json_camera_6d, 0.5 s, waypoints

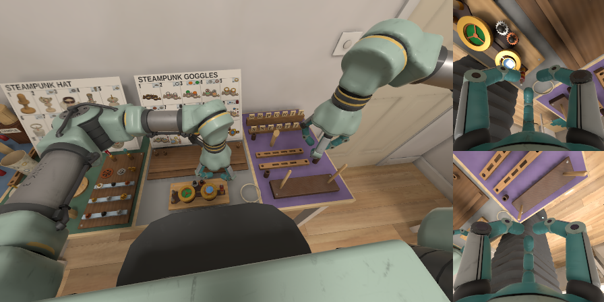R 242 -6 449, 0 61 79, 50 68 -53, 17, tips 0 -17 132, 14 8 133, -14 9 133. L -31 77 554, 0 61 79, 13 -78 61, 30, tips 0 23 133, 20 -11 132, -20 -11 132. Base. Head -8 52. Camera 1386, 0 -61 -79
{"right": {"position": [0.242, -0.006, 0.449], "rotation": [0.863, -0.398, 0.311, 0.505, 0.683, -0.528], "gripper": 0.017, "thumb": [0.000, -0.017, 0.132], "index": [0.014, 0.008, 0.133], "middle": [-0.014, 0.009, 0.133]}, "left": {"position": [-0.031, 0.077, 0.554], "rotation": [-0.991, -0.102, 0.081, 0.130, -0.782, 0.609], "gripper": 0.030, "thumb": [0.000, 0.023, 0.133], "index": [0.020, -0.011, 0.132], "middle": [-0.020, -0.011, 0.132]}, "base": [0.000, 0.000, 0.000], "head": [-0.140, 0.907]}

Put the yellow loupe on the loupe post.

{"right": {"position": [0.241, -0.007, 0.450], "rotation": [0.863, -0.399, 0.309, 0.505, 0.682, -0.530], "gripper": 0.017, "thumb": [0.000, -0.016, 0.132], "index": [0.015, 0.008, 0.133], "middle": [-0.014, 0.008, 0.133]}, "left": {"position": [-0.088, -0.020, 0.633], "rotation": [-0.912, -0.325, 0.250, 0.410, -0.721, 0.559], "gripper": 0.030, "thumb": [0.000, 0.023, 0.132], "index": [0.020, -0.011, 0.132], "middle": [-0.020, -0.011, 0.133]}, "base": [0.000, 0.000, 0.000], "head": [-0.139, 0.907]}
